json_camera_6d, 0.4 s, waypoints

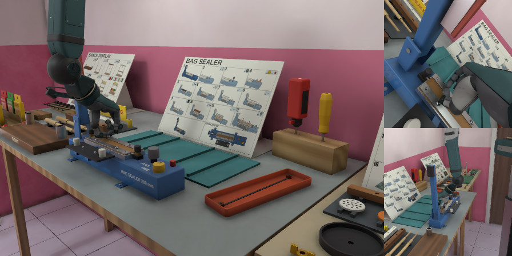R -230 29 929, 8 96 27, 56 -26 79, 0, tips 19 36 105, 19 56 108, 7 44 70. Base. Camera 1138, -1 -96 -26
{"arm": {"position": [-0.230, 0.029, 0.929], "rotation": [-0.828, -0.088, 0.554, 0.556, -0.264, 0.788], "gripper": 0.000, "thumb": [0.019, 0.036, 0.105], "index": [0.019, 0.056, 0.108], "middle": [0.007, 0.044, 0.070]}, "base": [0.000, 0.000, 0.000]}

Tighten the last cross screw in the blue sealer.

{"arm": {"position": [-0.228, 0.028, 0.928], "rotation": [-0.825, -0.090, 0.557, 0.559, -0.264, 0.786], "gripper": 0.002, "thumb": [0.011, 0.035, 0.105], "index": [0.027, 0.058, 0.108], "middle": [0.007, 0.044, 0.070]}, "base": [0.000, 0.000, 0.000]}
